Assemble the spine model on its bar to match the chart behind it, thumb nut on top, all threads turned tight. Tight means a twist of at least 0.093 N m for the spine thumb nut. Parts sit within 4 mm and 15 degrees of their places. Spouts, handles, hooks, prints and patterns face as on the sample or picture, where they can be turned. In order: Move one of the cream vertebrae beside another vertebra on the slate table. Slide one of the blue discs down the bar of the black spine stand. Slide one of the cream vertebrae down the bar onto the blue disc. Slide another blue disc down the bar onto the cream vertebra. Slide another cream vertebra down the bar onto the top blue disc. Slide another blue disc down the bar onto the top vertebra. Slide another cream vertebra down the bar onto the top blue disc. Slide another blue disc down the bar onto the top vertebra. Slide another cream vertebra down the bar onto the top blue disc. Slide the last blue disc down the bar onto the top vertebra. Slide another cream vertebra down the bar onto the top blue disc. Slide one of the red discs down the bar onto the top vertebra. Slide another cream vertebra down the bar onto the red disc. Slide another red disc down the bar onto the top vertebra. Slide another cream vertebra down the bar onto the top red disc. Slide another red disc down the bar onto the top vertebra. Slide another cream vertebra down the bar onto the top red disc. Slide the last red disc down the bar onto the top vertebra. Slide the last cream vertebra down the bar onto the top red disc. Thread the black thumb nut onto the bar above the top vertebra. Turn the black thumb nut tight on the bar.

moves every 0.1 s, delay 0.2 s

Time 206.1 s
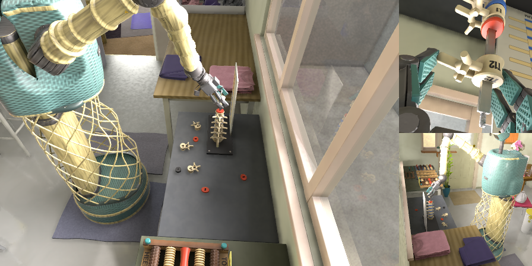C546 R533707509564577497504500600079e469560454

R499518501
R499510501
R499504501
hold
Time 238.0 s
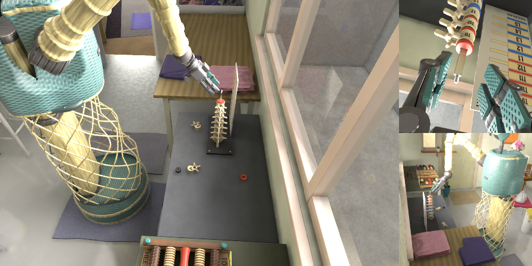C546 R520690518564577497507498600047e459543463

R486496523500518500500
R486502521500519500500
R486506520500519500500
R486511519500518500500
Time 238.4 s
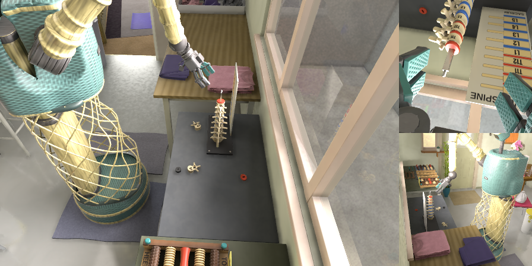C546 R514686528562577482529499596098e457539480

R487515517500518500500
R489519513500519500500
R491522510500519501500
R493523509500518501500
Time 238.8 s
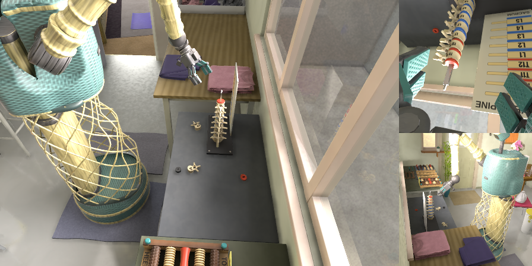C546 R508690536554577465555499584098e459544496

R494524508500518500500
R495524507500519500500
R496525507500519500500
R497525507500518500500
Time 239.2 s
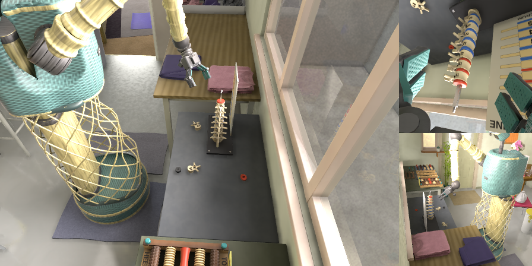C546 R505699539543577453574500567098e465554506

R497525507500518500500
R497525506500519500500
R498525506500519500500
R498525506500518500500
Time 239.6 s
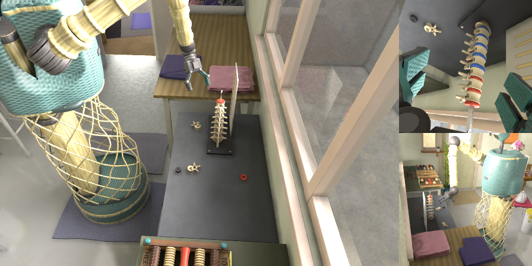C546 R503711543526577441591500541098e471567513

R498525506500518500500
R499525506501518500500
R499525506501519500500
R499526505500519500500
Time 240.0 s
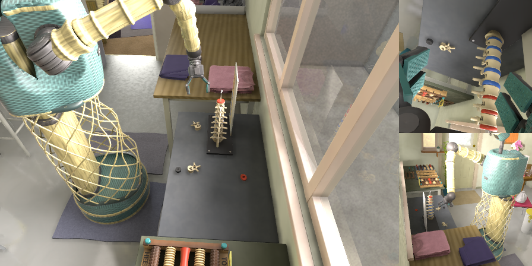C546 R502721545511577437599500517098e477580516

R500526505500519500500
R500525506500518499500
R500525505500518499500
R500525504500518500500e506528499
